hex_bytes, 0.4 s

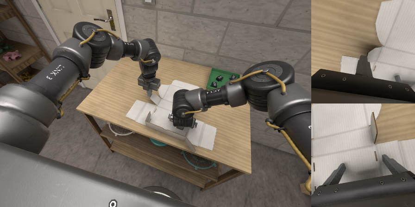R 143 648 381, 18 88 44, 93 0 -37, 110. L -34 609 539, -1 100 1, 92 1 -40, 0. Base. Head 15 52. Camera 666, 0 79 61, 100 0 0

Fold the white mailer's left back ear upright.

8008008008008008000047F39987C8800800800FFF800800800800800
